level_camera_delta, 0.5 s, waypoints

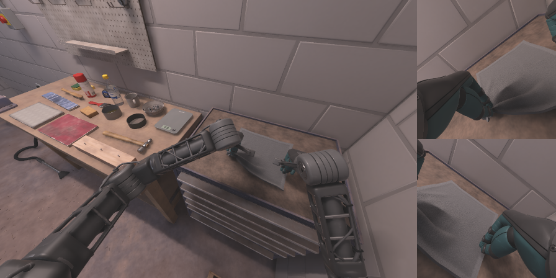R 288 465 274, 2 100 3, 45 -3 89, 0, tips 14 43 124, 22 50 126, 4 49 125, -12 48 122. L 107 464 362, 1 100 3, -45 3 -89, 0, tips 14 -38 125, 20 -52 126, 4 -52 126, -12 -47 122. Base. Head 24 47. Camera 594, 0 73 68, 100 0 0

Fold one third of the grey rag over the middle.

R493496489500500500507t501489500i500513501m499513501r500518501 L497506499t503479492i499514495m500506498r500500500 B500500500 E499500
